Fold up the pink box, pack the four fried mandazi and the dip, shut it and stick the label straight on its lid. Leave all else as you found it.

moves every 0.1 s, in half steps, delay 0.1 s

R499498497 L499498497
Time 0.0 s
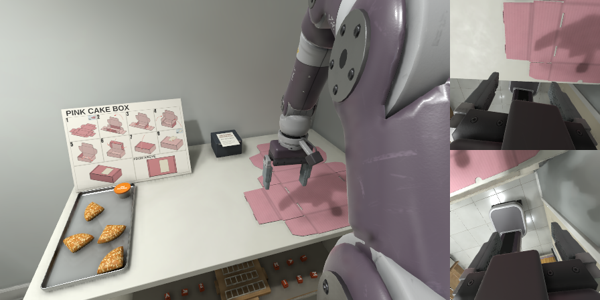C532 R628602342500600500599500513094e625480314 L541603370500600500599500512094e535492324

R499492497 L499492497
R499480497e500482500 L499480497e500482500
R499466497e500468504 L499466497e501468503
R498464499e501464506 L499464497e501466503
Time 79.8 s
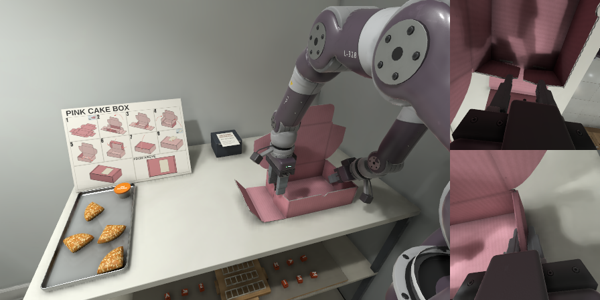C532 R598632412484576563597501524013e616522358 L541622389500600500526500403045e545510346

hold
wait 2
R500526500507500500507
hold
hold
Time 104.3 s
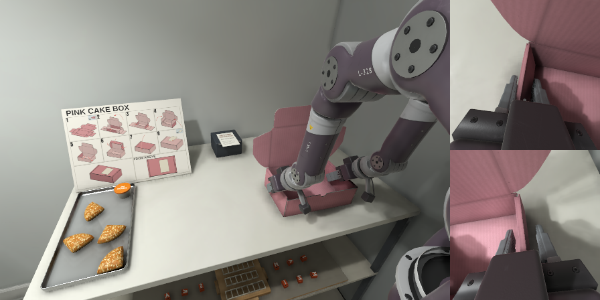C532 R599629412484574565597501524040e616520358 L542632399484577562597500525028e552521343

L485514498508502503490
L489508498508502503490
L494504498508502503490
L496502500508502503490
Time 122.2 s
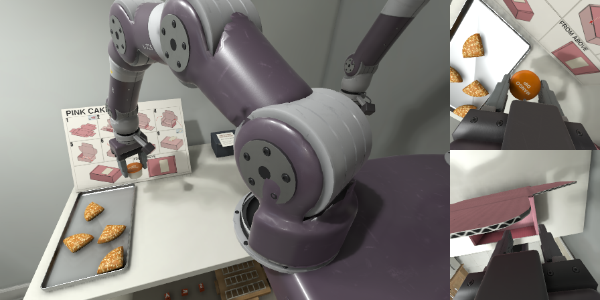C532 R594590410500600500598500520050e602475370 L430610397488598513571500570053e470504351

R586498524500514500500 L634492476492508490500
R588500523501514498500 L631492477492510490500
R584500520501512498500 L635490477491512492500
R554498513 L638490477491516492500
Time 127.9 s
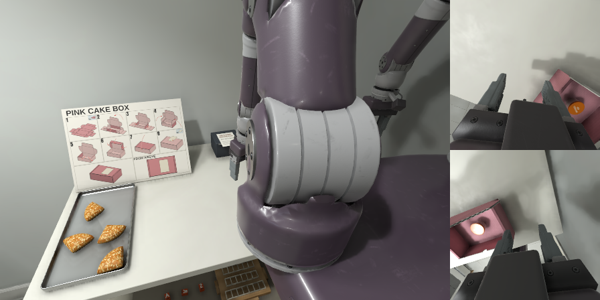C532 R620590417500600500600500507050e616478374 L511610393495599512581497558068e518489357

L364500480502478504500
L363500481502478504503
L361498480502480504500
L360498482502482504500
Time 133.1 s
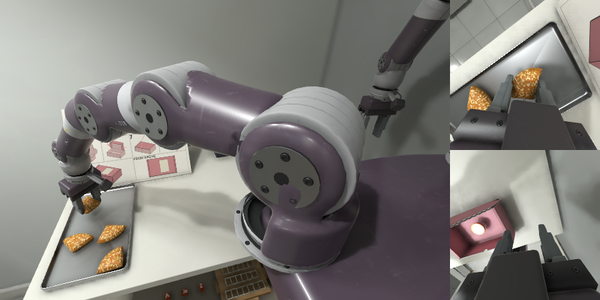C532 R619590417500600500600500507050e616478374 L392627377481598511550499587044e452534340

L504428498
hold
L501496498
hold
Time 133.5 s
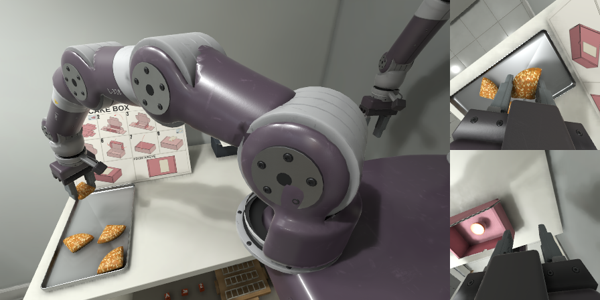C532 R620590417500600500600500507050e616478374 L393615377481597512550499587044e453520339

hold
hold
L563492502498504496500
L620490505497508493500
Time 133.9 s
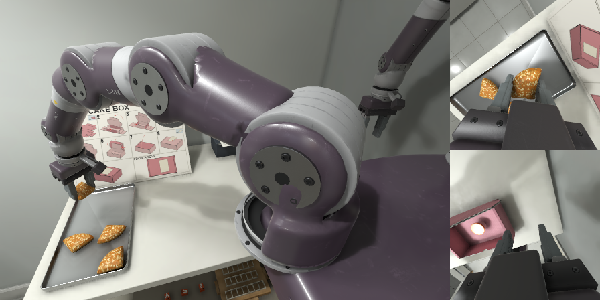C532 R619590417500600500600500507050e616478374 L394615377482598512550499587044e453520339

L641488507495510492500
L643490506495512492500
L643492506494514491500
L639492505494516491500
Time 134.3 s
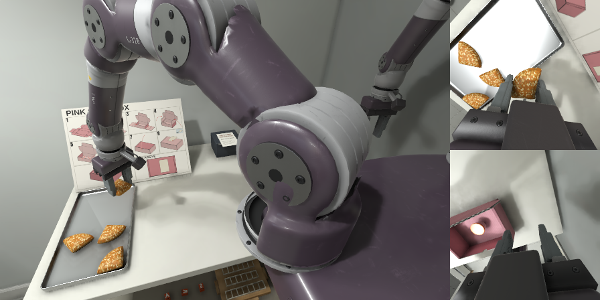C532 R620590417500600500600500507050e616478374 L424613379487599510557499582044e464504343

L639492505495518490500
L639492505494520491500
Re499502502 L642492505494524491500e562468533
L642492505492526490500
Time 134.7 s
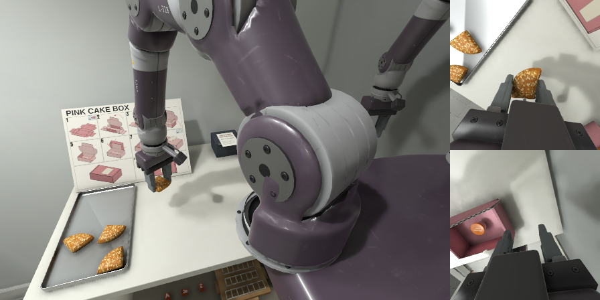C532 R619590417500600500600500507050e616478374 L454612381493600507568500573044e477494349

L639492505491528492500
L642494505492530495500
L637494512495530497500
L636496520497532498500
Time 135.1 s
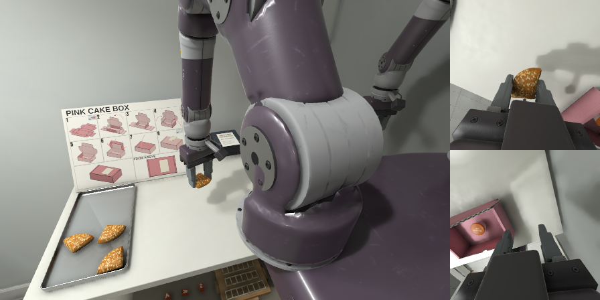C532 R620590417500600500600500507050e616478374 L485610383498600502582501557044e493489355

L631498529501530498500
L631502536504530500500
L631502541506528502500
L632500539507528500500
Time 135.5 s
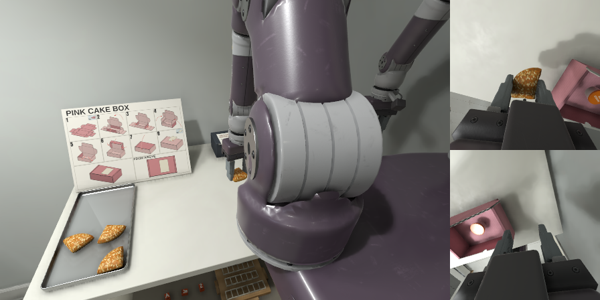C532 R620590417500600500600500507050e616478374 L513610390497600503593502537044e513488360

L631500541507524500500
L631502541506522499500
L632502539507520497500
L631500541508518498500
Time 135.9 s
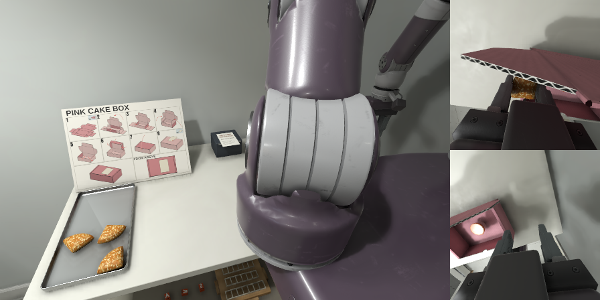C532 R620590417500600500600500507050e616478374 L542611399496600508598502520044e533492361

L631500541508516498500
L632500539508514495500
L633500540508512495500
L621500537508510495500
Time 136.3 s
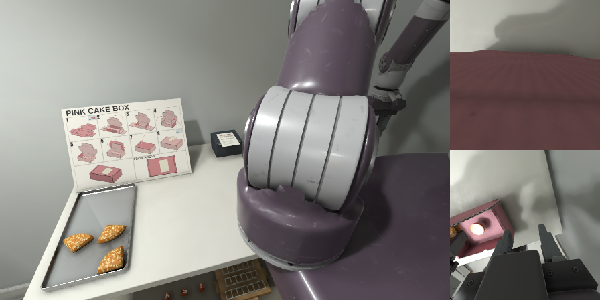C532 R620590417500600500600500507050e616478374 L570611409498599513600501509044e549499361

L576498522
L527498506
hold
hold
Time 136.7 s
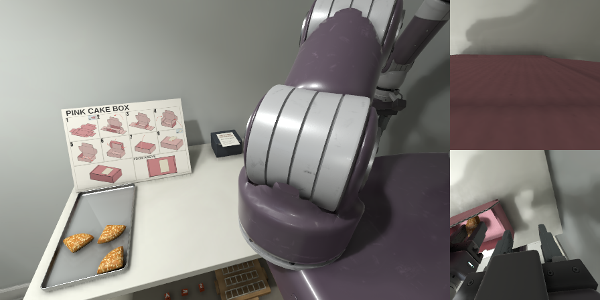C532 R620590417500600500600500507050e615478374 L584612413500599515600499506044e557506361

hold
hold
L500530500
L498562499499500502500
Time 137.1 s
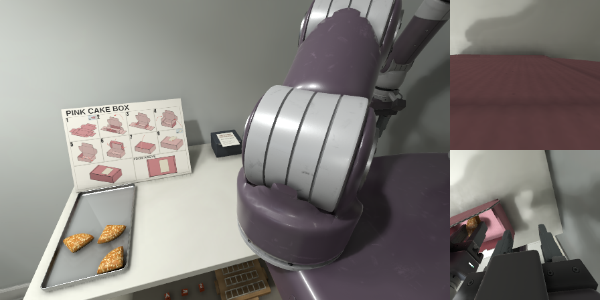C532 R620590417500600500600500507050e616478374 L584612413500599516600499506044e557506361

L498574499
L499572497499500502500
L498558496
L499544497
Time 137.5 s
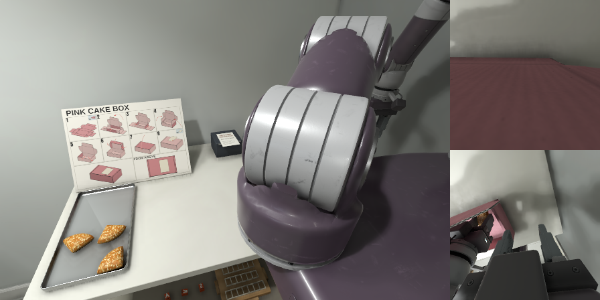C532 R620590417500600500600500507050e616478374 L584629413498599514600501506044e559519363

L498536499
L497530498501500498518
L498516499
L499504497500500500500
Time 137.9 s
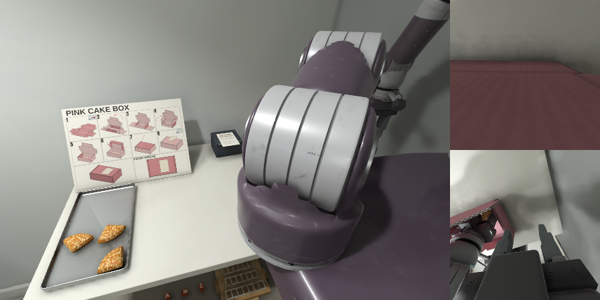C532 R620590417500600500600500507050e616478374 L584636413499599514600500506062e559528364

hold
hold
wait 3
L497498498
hold
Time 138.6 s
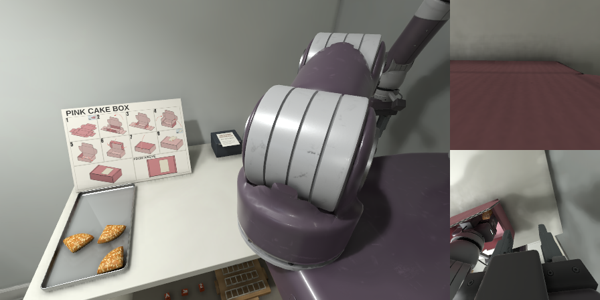C532 R620590417500600500600500507050e616478374 L584637413499599514600500506062e559528364

hold
hold
L499460497
L499420497
L498394496501500498500
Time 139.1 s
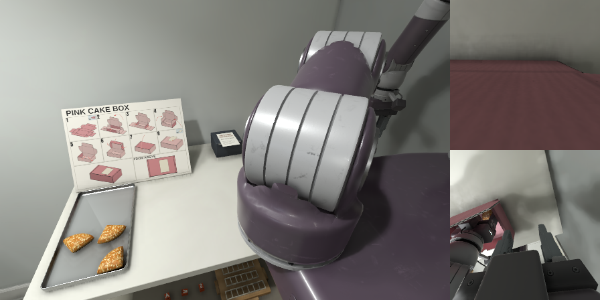C532 R620590417500600500600500507050e616478374 L584634413499599514600500506062e559525364

L490392494501498498500
L446426480500492500500
L401468465497484501503
L378490458496478500500
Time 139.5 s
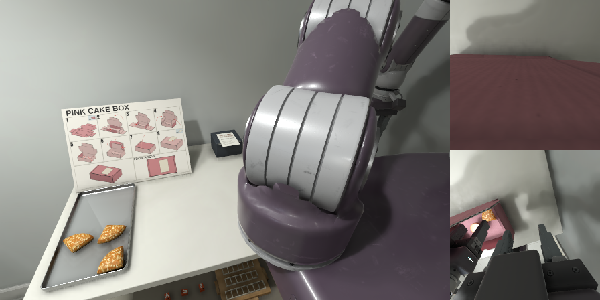C532 R620590417499600500600501507050e616478374 L579614411500599515600499508062e555505361

L370496455496474500500
L370498455496472500500
L371500453496470500500
L369500452496466502500
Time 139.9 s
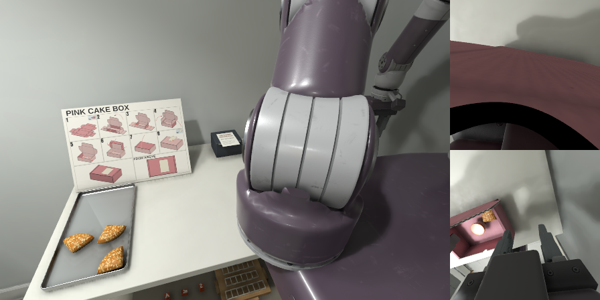C532 R620590417500600500600500507050e616478374 L552613403498599512596498526065e541495361

L373498454496464502500
L371498453496462500500
L369498452496460500503
L368500454497458501500
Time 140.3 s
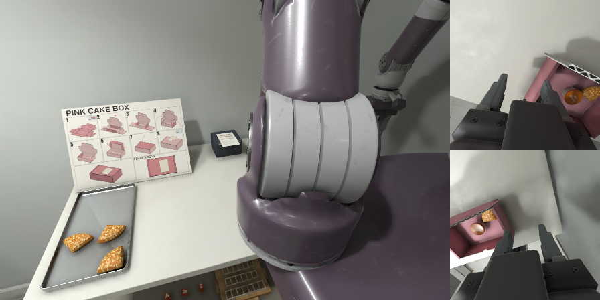C532 R620590417499600500600501507050e616478374 L524613393496600509586499551065e524491360

L371498456497458501500
L373498454496456500500
L371498453497454498500
L373498454498456499500
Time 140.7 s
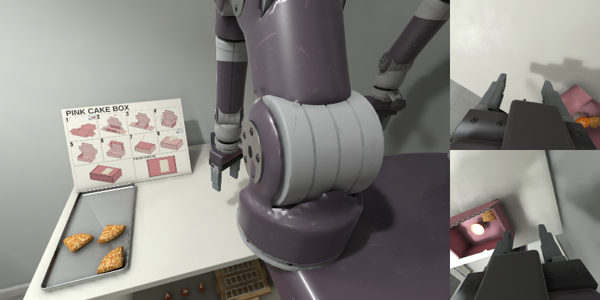C532 R620590417500600500600500507050e616478374 L496613384496600505566499576068e504489357

L371498456498456499503
L371498456498458499500
L371498453497458501500
L373498454497460501500
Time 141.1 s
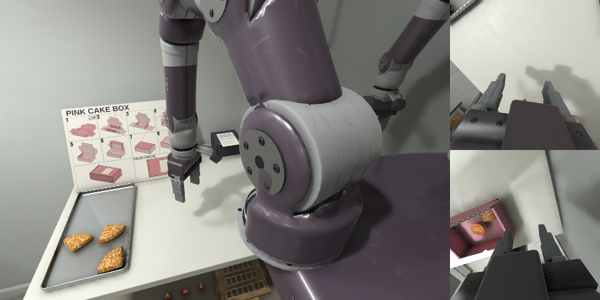C532 R620590417500600500600500507050e616478374 L468613374497600503538498593071e484490350

L371498453498462499500
L371498453498464499500
L373498457498468499500
L373498457498470499500
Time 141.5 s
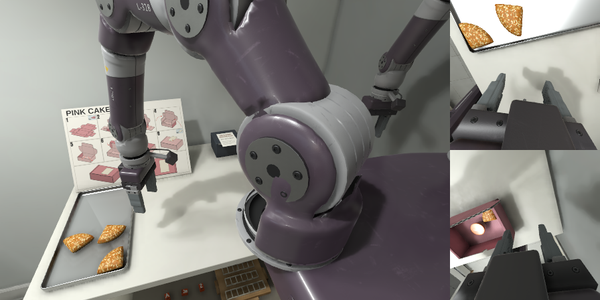C532 R619590417500600500600500507050e616478374 L441613365499600501510499600071e468495341

L380498457498472499500
L428498471500484500500
L476496489
L498496496
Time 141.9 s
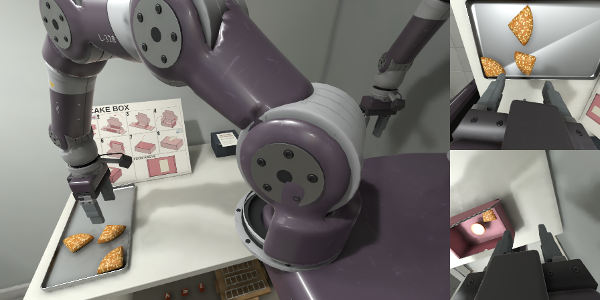C532 R619589417500600500600500507050e616478374 L418613357501600500492500600071e457502334

L503496499
hold
hold
hold
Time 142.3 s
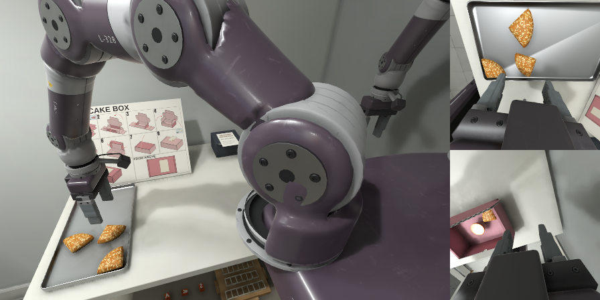C532 R620590417500600500600500507050e616478374 L417613357500600500491500600071e457502333

L503498499
hold
hold
hold
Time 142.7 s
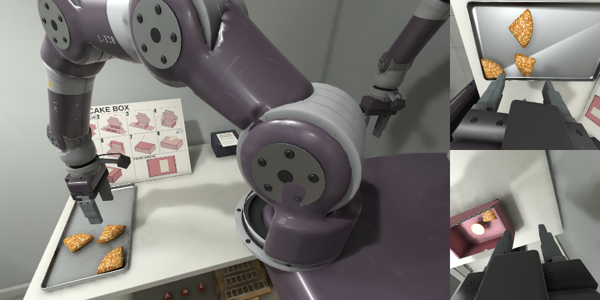C532 R619590417500600500600500507050e616478374 L417613357500600500491500600071e457502334

hold
L499542497
L500584496500498500497
L500590496
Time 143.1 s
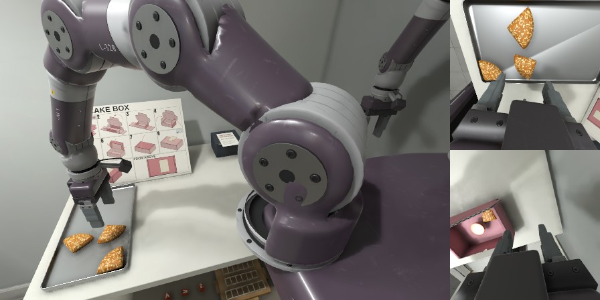C532 R620590417500600500600500507050e616478374 L417619357500600500491500600071e456505334

L498572499
L501562498502500501497
L501550498
L502528497501500503497
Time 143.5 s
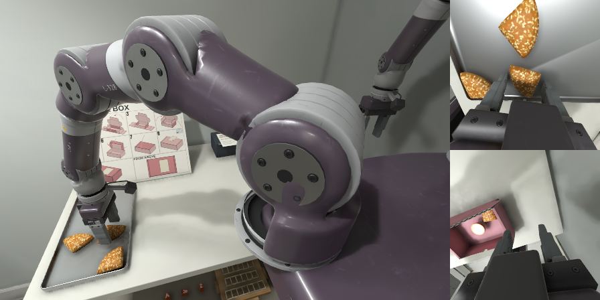C532 R619590417500600500600500507050e616478374 L417636357501600500491500600065e453520335

L501508498
L503498499500500500497
hold
L501498498500500500497
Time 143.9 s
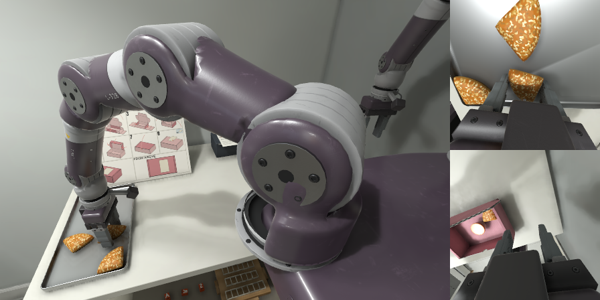C532 R619590417500600500600500507050e616478374 L417638357500600500491500600059e453524336

hold
L501498498500500500497
hold
L503498499500500500497
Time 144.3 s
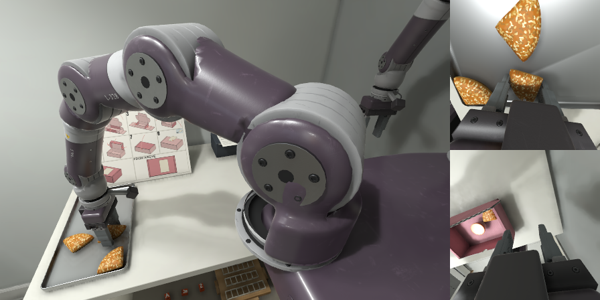C532 R619590417500600500600500507050e616478374 L417638357500600500491500600053e453524336

hold
L501498498500500500497
hold
L503498499502500501497
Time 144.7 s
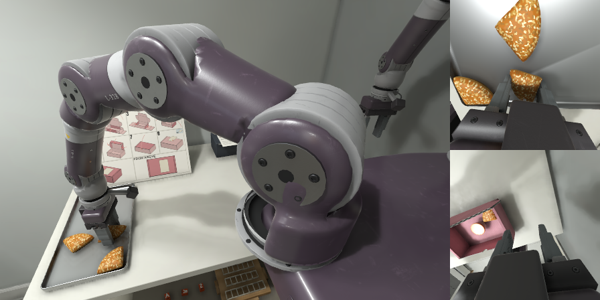C532 R619590417500600500600500507050e616478374 L417638357501600500491500600047e453524336

hold
L501496498500500500497
hold
hold
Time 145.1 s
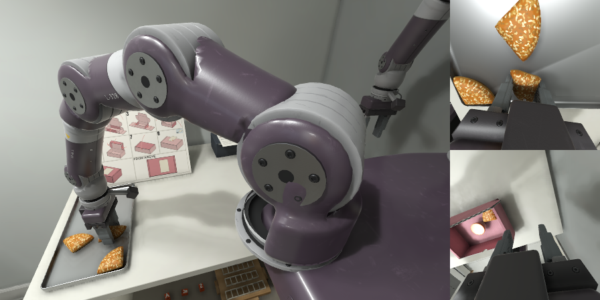C532 R619590417500600500600500507050e616478374 L417638357500600500491500600042e453524336

L503492499
L503462499
L502426497
L502398497
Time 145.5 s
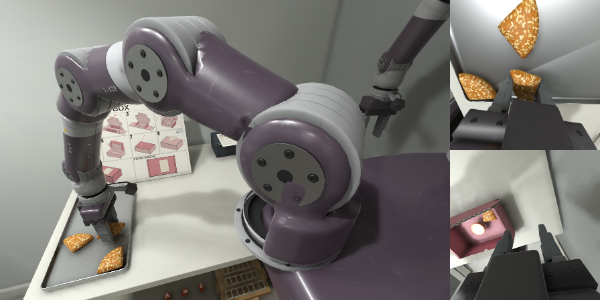C532 R619590417500600500600500507050e616478374 L417633357500600500491500600042e453521335

L504392498
L504430498
L503476499
L500496500
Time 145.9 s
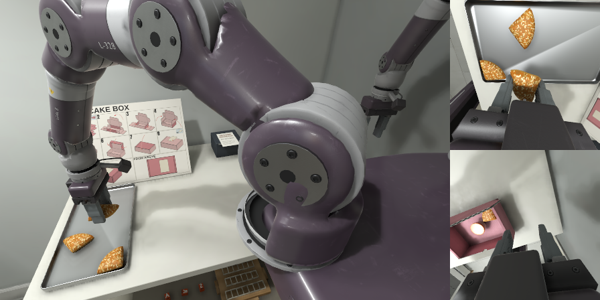C532 R620590417500600500600500507050e616478374 L417616356500600500491500600042e456505334

hold
hold
hold
L557496510500508500500
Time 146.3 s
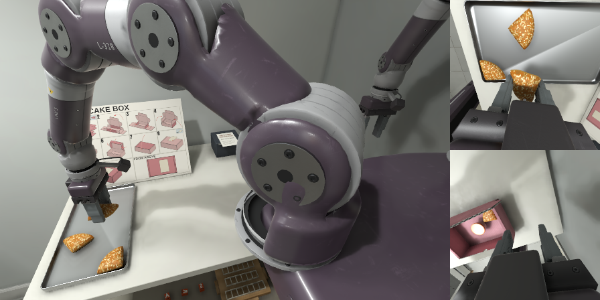C532 R619590417500600500600500507050e616478374 L417616357500600500491500600042e456505334

L611496523500514500500
L630494526499516502500
L632494527500518500500
L630494526501522498500
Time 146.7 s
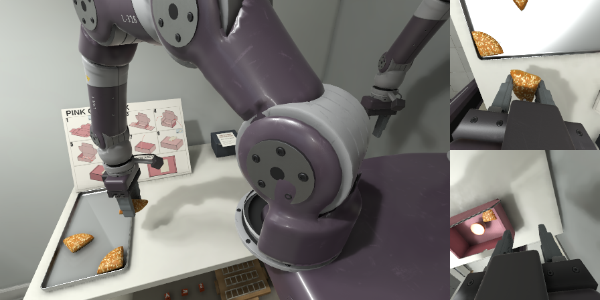C532 R619590417500600500600500507050e616478374 L439615362499600500501500600042e465498339

L630496526501526498500
L630496526501528498500
L630496526499530497500
L632496527499532497500
